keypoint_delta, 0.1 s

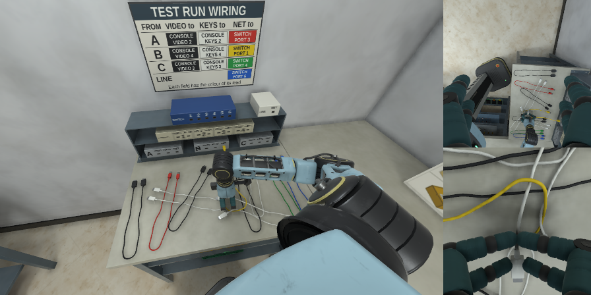R 25 610 315, 9 100 1, 7 1 -100, 0, tips 19 -7 107, 19 7 107, -19 14 111, -19 -13 110. L -494 74 99, 0 100 0, -22 0 97, 112, tips 19 66 131, 19 -66 131, -19 -66 131, -19 66 131. Base. Head -38 45. Camera 648, 0 71 71, 100 0 0

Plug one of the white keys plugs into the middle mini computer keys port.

R498490544501501497484501490t500510491i500485487m500479481r500521481 L500500500
